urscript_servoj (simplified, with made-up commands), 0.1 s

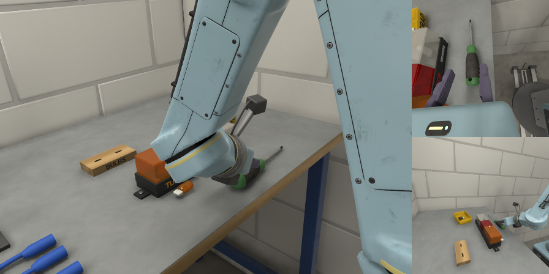R joints 20 15 15 140 -107 69 -49, 392 -199 61, 11 -84 -53, -99 -12 -1, 50. Torso joints 343. Camera 87 220 352, 64 -65 -42, -73 -69 -5
servoj([0.3457, 0.2579, 0.2545, 2.4409, -1.8594, 1.2087, -0.8533])
rq_move(79)
set_torso([0.343])

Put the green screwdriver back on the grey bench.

servoj([0.3154, 0.1367, 0.2728, 2.3954, -1.7122, 1.2396, -1.0482])
rq_move(77)
